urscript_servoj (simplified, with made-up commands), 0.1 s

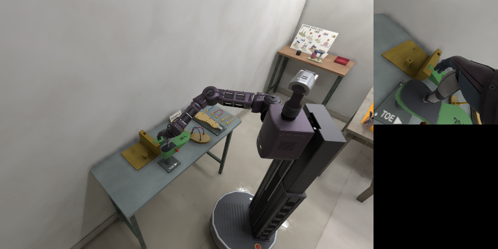R joints 89 19 -118 70 58 -67 107, 631 -132 971, 1 1 -100, 77 -63 0, 66, tips 13 0 105, 20 78 105, 6 79 105, -8 34 56, -18 33 50. Torso joints 773. Base. Camera 443 692 1939, 4 -72 -70, -100 -8 2
servoj([1.5458, 0.3379, -2.0555, 1.2278, 1.0082, -1.1726, 1.8650])
rq_move(46)
set_thumb([0.013, 0.000, 0.105])
set_index([0.020, 0.078, 0.105])
set_middle([0.006, 0.079, 0.105])
set_ring([-0.008, 0.034, 0.056])
set_little([-0.018, 0.033, 0.050])
set_torso([0.773])
set_base([0.000, 0.000, 0.0000])

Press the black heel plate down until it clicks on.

servoj([1.5242, 0.3295, -2.0568, 1.2052, 0.9951, -1.1580, 1.8672])
set_thumb([0.013, -0.001, 0.105])
set_middle([0.005, 0.079, 0.106])
set_base([0.000, 0.000, -0.0004])
